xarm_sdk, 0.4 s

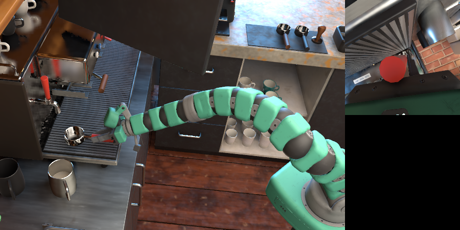R 477 -705 49, 69 -57 -44, 70 68 23, 25. Camera 939 125 1128, -50 -49 -71, -75 65 8
arm.set_servo_cartesian([477.4, -704.5, 48.8, 152.3, 60.4, 109.4])
arm.set_gripper_position(190)

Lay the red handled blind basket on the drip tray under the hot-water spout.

arm.set_servo_cartesian([511.4, -728.8, 40.2, 151.3, 61.3, 106.3])
arm.set_gripper_position(1)
